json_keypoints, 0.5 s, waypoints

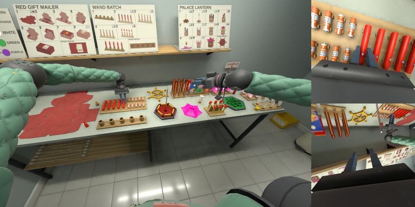R 649 -330 302, 78 46 -42, -51 86 0, 36. L 862 157 23, -42 -1 -91, -1 100 0, 19. Base. Camera 145 -16 614, 74 -11 -67, -15 -99 0
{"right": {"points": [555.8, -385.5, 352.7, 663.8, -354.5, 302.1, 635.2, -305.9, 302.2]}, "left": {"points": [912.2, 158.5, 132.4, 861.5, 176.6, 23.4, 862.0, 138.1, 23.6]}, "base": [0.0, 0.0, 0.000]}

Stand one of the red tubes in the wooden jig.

{"right": {"points": [556.3, -385.1, 354.0, 663.9, -354.8, 302.1, 635.5, -306.0, 302.4]}, "left": {"points": [884.8, 147.8, 191.1, 846.5, 157.2, 77.3, 846.7, 137.2, 77.3]}, "base": [-0.1, -0.2, 0.000]}
